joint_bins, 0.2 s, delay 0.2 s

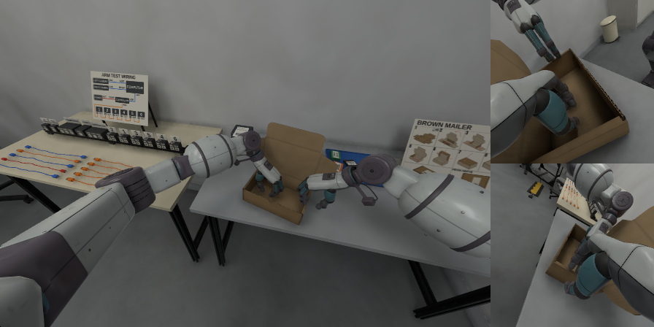R joints 78 52 -64 106 86 -57 -31, 656 -130 98, 2 2 -100, 26 97 3, 31, tips 21 32 153, 30 84 155, 6 82 153. L joints 82 29 -66 75 96 -75 -70, 736 47 22, 0 0 -100, 27 96 0, 26, tips 21 -35 152, 29 -80 154, 6 -83 154. Torso joints 468. Base. Camera 199 21 656, 73 18 -66, 24 -97 0

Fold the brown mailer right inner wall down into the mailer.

132 124 126 113 134 128 116 74 128 128 128 128 128 128 128 124 125 128 129 128 130 128 128 129 65 128 128 128 128 128 128 128 128 128 128 128 128 128
